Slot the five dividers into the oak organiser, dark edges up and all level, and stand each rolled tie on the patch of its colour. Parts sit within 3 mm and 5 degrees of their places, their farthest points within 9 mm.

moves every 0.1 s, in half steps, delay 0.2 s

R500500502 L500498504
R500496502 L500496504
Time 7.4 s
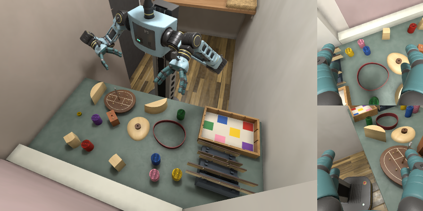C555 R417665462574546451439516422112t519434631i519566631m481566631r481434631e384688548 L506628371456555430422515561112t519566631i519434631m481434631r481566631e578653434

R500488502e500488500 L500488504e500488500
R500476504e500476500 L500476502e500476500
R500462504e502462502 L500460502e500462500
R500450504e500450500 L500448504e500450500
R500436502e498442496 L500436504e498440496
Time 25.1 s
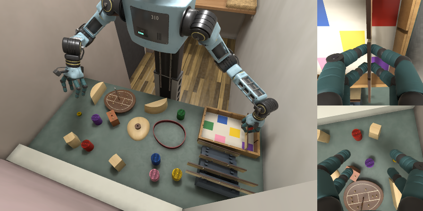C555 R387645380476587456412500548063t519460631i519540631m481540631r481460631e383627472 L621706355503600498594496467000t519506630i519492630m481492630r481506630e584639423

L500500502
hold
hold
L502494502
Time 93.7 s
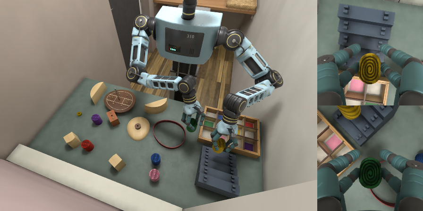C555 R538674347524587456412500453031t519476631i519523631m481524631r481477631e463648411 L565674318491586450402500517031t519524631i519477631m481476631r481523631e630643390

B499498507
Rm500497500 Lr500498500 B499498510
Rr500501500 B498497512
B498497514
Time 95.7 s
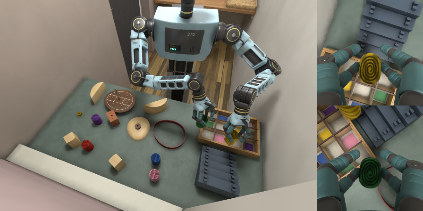C555 R552674353530587460420500439031t519476631i519523631m481524631r481477631e468648404 L584674328499586450400500502031t519524631i519477631m481477631r481524631e637643410

B499498510
B498497512
B498497514
Rm500499499 B498496515
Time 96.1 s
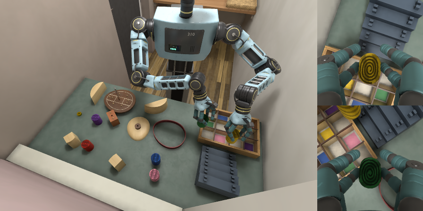C555 R554674354531587461422500438031t519476631i519523631m481524631r481477631e469648403 L586674330500586450400500500031t519524631i519477631m481476631r481524631e637643413

Rr500502500 Lm500503499 B498496517
Lr500498499 B497496517
Rm500498500 B498496517
B498496517
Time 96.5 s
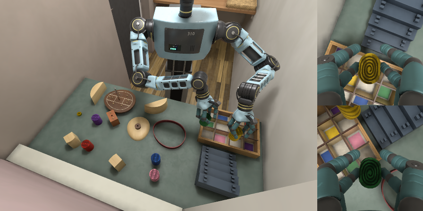C555 R558674356533587462425500434031t519476631i519523631m481524631r481477631e471648402 L591674334502586450400500495031t519524631i519477631m481476631r481524631e639643420

B498497516
B498497514
Rm500497500 B498497512
B499497511
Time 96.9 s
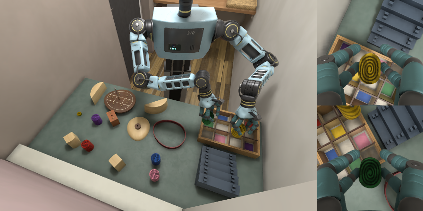C555 R562674359535587464428500431031t519476631i519523631m481524631r481477631e473648400 L597674338505586450400500490031t519524631i519477631m481477631r481524631e639643426

B499498508
B499499505
B499500503
Rm500498499r500502499
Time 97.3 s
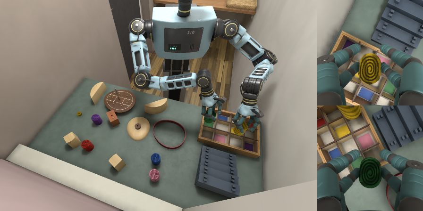C555 R565674360536587465430500429031t519476631i519523631m481524631r481476631e474648399 L599674341506586450401500487031t519524631i519477631m481477631r481524631e640643429

B500499503
B500498506
B499498509
B498498511
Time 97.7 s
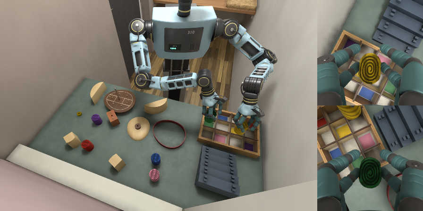C555 R566674361536587465431500428031t519476631i519523631m481524631r481476631e475648399 L601674342507586450401500487031t519524631i519477631m481477631r481524631e640643430

B498497513
B498496515
B498496516
B498497516
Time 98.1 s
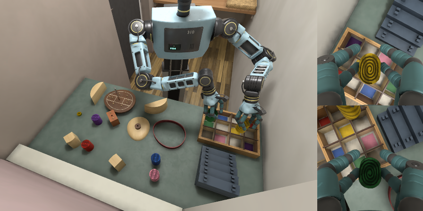C555 R568674363537587466433500426031t519476631i519523631m481524631r481476631e476648398 L604674345508586450401500483031t519524631i519477631m481477631r481524631e640643436

Lr500497500 B498497517
Lm500502499 B498496517
B498496516
Rr500501500 B498496515
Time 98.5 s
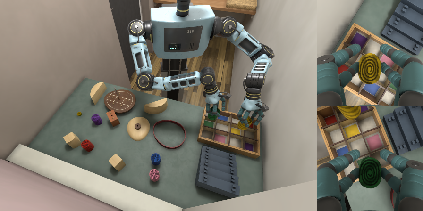C555 R572674366539587468437500422031t519476631i519523631m481524631r481476631e478648396 L608674350511586451402500478031t519524631i519477631m481477631r481524631e640643442

B498497513
Lm500502500 B498497511
B499498509
R498498502 Lr500497499 B499499507
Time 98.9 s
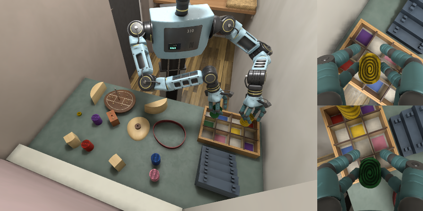C555 R575674369540587470440500420031t519476631i519523631m481524631r481476631e480648395 L612674354513586451403500474031t519524631i519477631m481476631r481523631e640643448

hold
hold
Rr500502499 Lm500503499r500498499
hold
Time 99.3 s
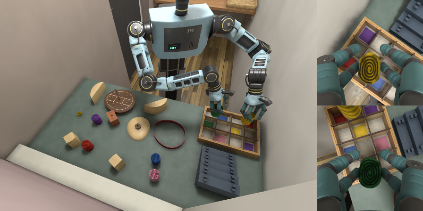C555 R576674370540587471442500419031t519476631i519523631m481524631r481476631e481648395 L614674356514586452404500473031t519524631i519477631m481476631r481523631e640643449

hold
hold
Lm500503500
R498500502r500502500 L498500502r500498500
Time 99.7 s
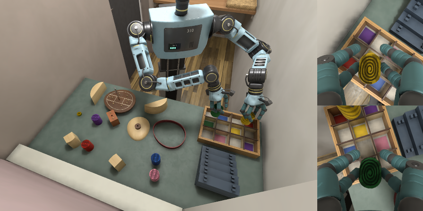C555 R576674370541587471442500419031t519476631i519523631m481524631r481476631e481648395 L613674356514586452404500473031t519524631i519477631m481476631r481523631e640643449

R496512502 L496512502
R494528502 L494528502
R492562500r500503500 L492560500500502500500
R490594500 L490592498m500503499
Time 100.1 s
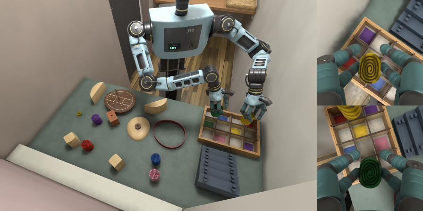C555 R576675370541587470442500419031t519476631i519523631m481524631r481476631e480649395 L613676356514586452404500473031t519524631i519477631m481476631r481524631e640643449

R490618498500502500500 L490616498
R490626500e487542530 L490624498
R492622502 L492622502498502500500
R494612502m500498500 L494612504
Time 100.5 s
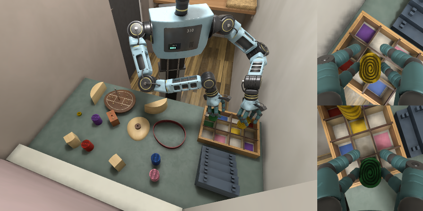C555 R575689370540587470441500419031t519476631i519523631m481524631r481476631e478654398 L612689355513587452404500473031t519524631i519477631m481477631r481524631e638648451

R494590504r500502499 L496590504
R496566504 L498566504m500502499
R496538502 L496540504r500497499
L498518502500500498500
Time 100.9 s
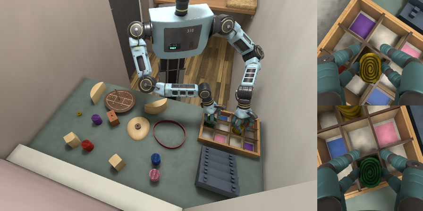C555 R575706370540587470441500419031t519476631i519523631m481524631r481477631e477658402 L612706355513586451403500474031t519524631i519477631m481477631r481524631e635653452

hold
L498500502
R498500502 Lm500502500
hold
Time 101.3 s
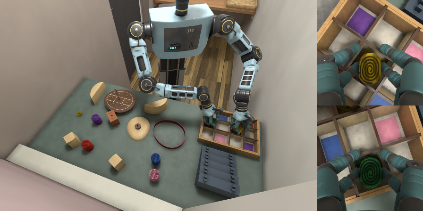C555 R574710370540587470441500419031t519476631i519523631m481524631r481477631e477659403 L612710355513586451403500474031t519524631i519477631m481476631r481523631e634653452

Rt500495500i500505500m500503499r500497500 Lt500505500i500495500m500497500r500503499
R498498502t500489500i500512500m500512499r500488500 L498496502t500512500i500488500m500489500r500512500
R498494502m500513499r500486500 L498494502m500487500r500513500
R498484502m500509500r500490500 L498484502m500490500
R498472502r500495500 L498472502m500496500r500504500
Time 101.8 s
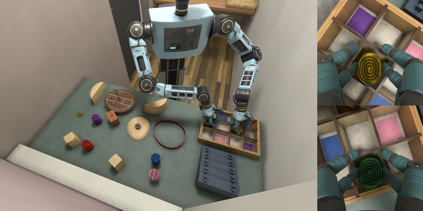C555 R575710370540587470441500419045t519469631i519530631m481530631r481471631e478659403 L612710355513586451403500474045t519531631i519470631m481471631r481529631e634653452

R498446502t500499500 L498444502
R496420500500502500500m500500501 L496418498m500501500
R492392490500508500500r500501500e504474478 L492392488500502500500
R488380474498520498500m500499500e508468474 L485380470500504500500
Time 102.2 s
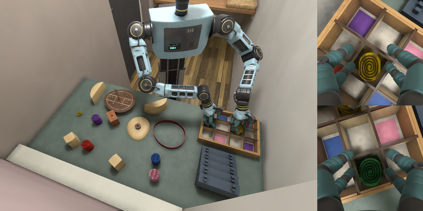C555 R575705370540587470441500419053t519465631i519535631m481536631r481464631e477657401 L612705355513586451403500474054t519535631i519465631m481464631r481536631e636651452

R477402446496540498500e509456468 L469400433498510500500
R467436417494562496500e507444460 L454436399496514500500
R462468405494572494500e507438460 L446468381496518500500
R462486407494570494500e509440464 L448486385496516498500
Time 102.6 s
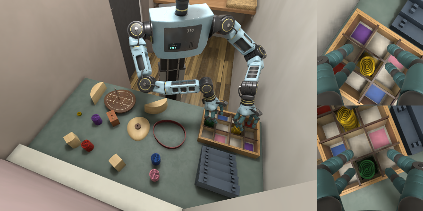C555 R573688365537586464431499428054t519465631i519535631m481535631r481465631e478651396 L609688349512586450403500477054t519535631i519465631m481465631r481536631e634649443

R469494427494554494500e510452474 L458492409496514498500
R477496450494538496500e510466482 L469496439496510498500
R486496474496522498500e506480490 L481496466
R492496488
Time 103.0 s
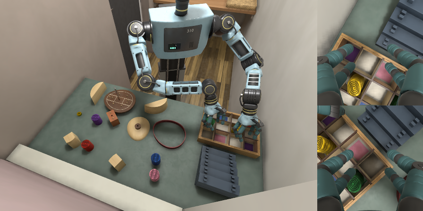C555 R567686349523584450409500458054t519465631i519535631m481535631r481465631e479643391 L601686331508585448401500486054t519535631i519465631m481465631r481536631e625650430

hold
hold
hold
hold
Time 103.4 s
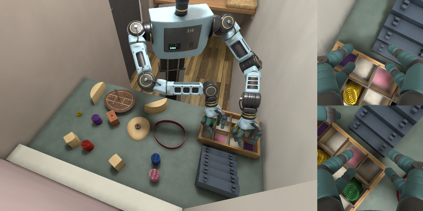C555 R566686347521583449407500462054t519465631i519535631m481535631r481465631e479642391 L600686329507585447401500487054t519535631i519465631m481465631r481536631e624650428

hold
B500499496
B501497488
B502495479
B503492469
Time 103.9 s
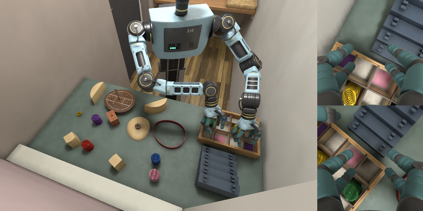C555 R564686347520583448407500464054t519465631i519535631m481535631r481465631e477642391 L598686327506585447401500488054t519535631i519465631m481465631r481536631e623650427

B504489460
B504487452
B505486445
B505484438
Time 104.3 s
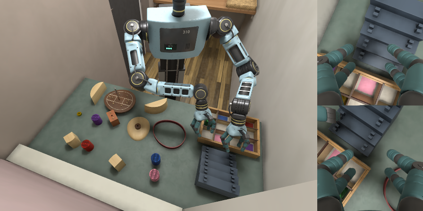C555 R545686340514583446403500474054t519465631i519535631m481535631r481465631e464642395 L577686317500585447400500499054t519535631i519465631m481465631r481536631e612650414

B506482432
B506481427
B506480423
B506479420
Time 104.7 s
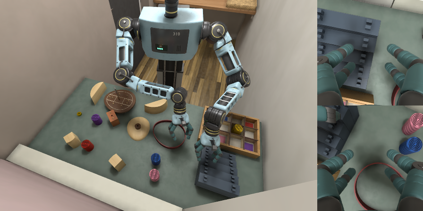C555 R511686335504583445400500494054t519465631i519535631m481535631r481465631e442642404 L538686307490585448402500519054t519535631i519465631m481465631r481536631e591650394

B506478418
B506478416
B506478416
B507479418
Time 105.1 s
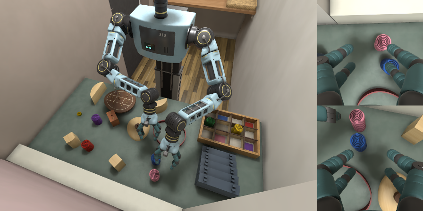C555 R469686339490583445402500518054t519465631i519535631m481535631r481465631e418642422 L487686304478585452409500542054t519535631i519465631m481465631r481536631e561650376

B507480420
B506480423
B505481427
B505482433
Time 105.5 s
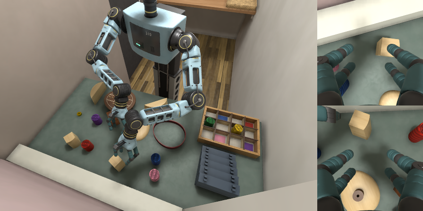C555 R429686351478583449409500541054t519465631i519535631m481535631r481465631e400642444 L439686313467585458422500562054t519535631i519465631m481465631r481536631e527650366

B505484439
B505486446
B504488454
B503490462
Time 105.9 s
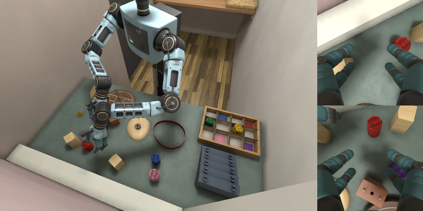C555 R401686368469583454418500557054t519465631i519535631m481535631r481465631e390642464 L404686329460585465435500576054t519535631i519465631m481465631r481536631e501650364

B503493471
B502495479
B501497489
hold
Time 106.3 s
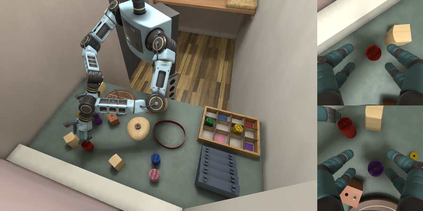C555 R388686378465583457423500564054t519465631i519535631m481535631r481465631e386642475 L388686339457585469442500581054t519535631i519465631m481465631r481536631e487650364

hold
hold
hold
hold
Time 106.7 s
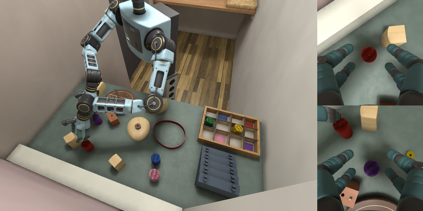C555 R388686378464583458424500565054t519465631i519535631m481535631r481465631e386642475 L387686339457585469442500582054t519535631i519465631m481465631r481536631e486650365

hold
R500508504t500493500i500507500m500507500r500493500 L498498502500510498500t500507500i500493500m500493500r500507500
R500518504e498496500 L494500498500524498500
R500534504t500494500e498494498 L488506494502546496500
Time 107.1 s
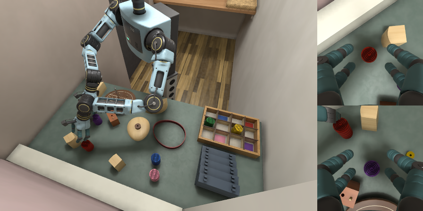C555 R388686378464583458424500565056t519464631i519536631m481536631r481464631e386642475 L387686339456585470443500582057t519537631i519464631m481464631r481537631e486650365

R498546506m500503500 L482514490502566498500r500502500
R496562506500502500500 L478532488500580500500
R496574508e508512500 L478552488500580504500
R496576506e508508496 L482572490500562506500
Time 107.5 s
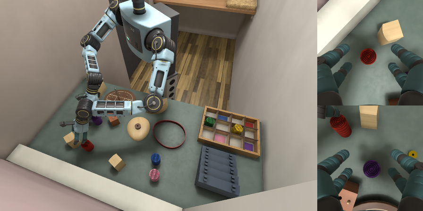C555 R387693379464583458424500565067t519458631i519542631m481541631r481458631e386642476 L384688338451586485470500595067t519542631i519459631m481458631r481542631e485648363

R496574506e510508496 L490588494498538504500
R498564506 L496592500498518504500
R500554506498500500500 L500588502498508502500
R502544506 L502572504
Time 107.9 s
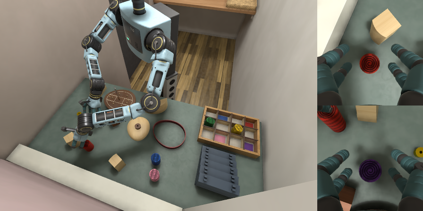C555 R386705379464583458424500565068t519458631i519542631m481542631r481458631e387644475 L381701336447585499497500600068t519542631i519458631m481458631r481542631e482649365

R500534504e508504496 L502552504
R500522504 L502530504
R500510502
hold
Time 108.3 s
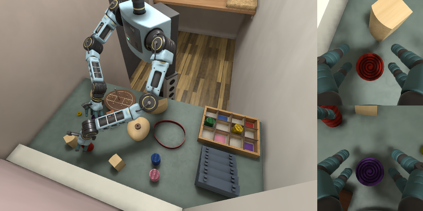C555 R386711379464583458424500565068t519458631i519542631m481542631r481458631e389645475 L381711337447585499498500600068t519542631i519458631m481458631r481542631e480652367

hold
hold
Rt500506500i500494500m500494500r500506500 Lt500495500i500506500m500506500r500494500
Rt500512500i500488500m500488500r500512500 Lt500489500i500512500m500512500r500488500
Rt500512500i500488500m500488500r500512500 Lt500489500i500512500m500512500r500488500
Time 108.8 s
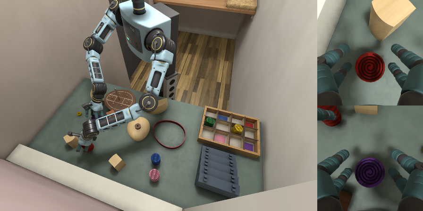C555 R386711379464583458424500565066t519459631i519541631m481541631r481459631e389645474 L382711337447585499498500600066t519541631i519459631m481459631r481541631e480652368

Rt500512500i500488500m500488500r500512500 Lt500488500i500512500m500512500r500488500
Rt500504499i500495499m500494499r500506499 Lt500496499i500505499m500506499r500495499
Rt500513497i500480495m500480495r500520495 Lt500487497i500520495m500521495r500480495
Rt500503500i500496500m500495500r500505500 Lt500496500i500504500m500505500r500495500
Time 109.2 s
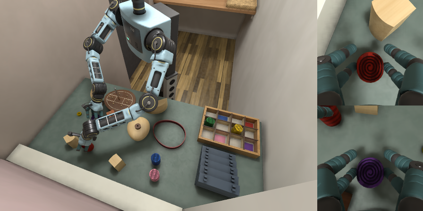C555 R386711379464583458424500565039t519473631i519528631m481529631r481471631e389645474 L382711337447585499498500600040t519528631i519472631m481471631r481530631e480652368

Rt500503500i500496500m500494499r500506499 Lm500503500r500496500
Rt500511497i500485496m500480494r500520494 Lt500493498i500510497m500515496r500486496
Rt500498500i500503501m500498500r500502500 Lt500501500i500497501m500502500r500497500
Rt500496501 Lm500501500
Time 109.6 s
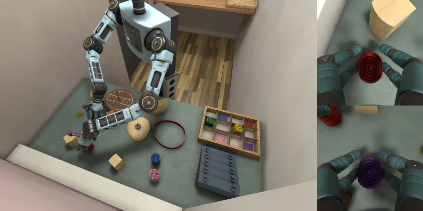C555 R386711379464583458424500565021t519481630i519518629m481522630r481477630e389645474 L381711337447585499498500600026t519522630i519480630m481476631r481525631e480652368

Rm500503501r500498501 Li500493502r500499501
Rt500497501
Lm500502500
R500496504 Lm500503500
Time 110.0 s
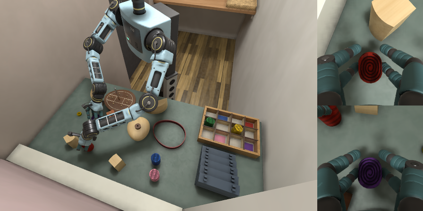C555 R386711379464583458424500565030t519477631i519523631m481525631r481475631e389645474 L382711337447585499498500600031t519524631i519477631m481475631r481525632e480652368

R500486504 L500486502r500496499
R500468504m500498500r500503500 L500470502
R500438502 L502440504m500504499r500496499
R500406504 L502410506r500496499
R498376506m500497499r500503499 L504382510r500496499e512476478
